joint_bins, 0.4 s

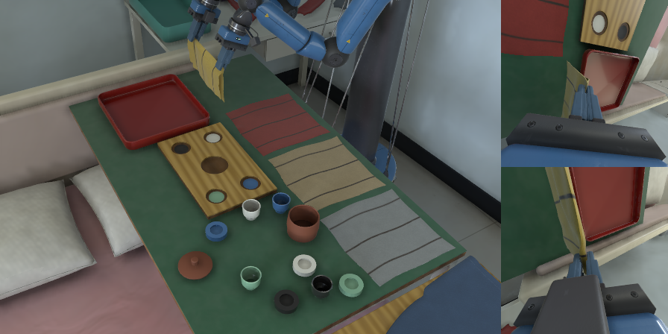R joints -1 9 122 0 -103 -90, 539 -205 168, 46 1 -89, 89 2 46, 12. L joints -32 17 111 -15 -103 -64, 536 -1 169, 46 1 -89, 89 1 46, 3. Torso joints 637. Base. Camera 1183 1352 1097, -36 -64 -67, -88 48 2

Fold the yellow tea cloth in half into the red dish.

127 129 127 128 128 128 17 129 127 129 128 130 128 12 128 128 128 128
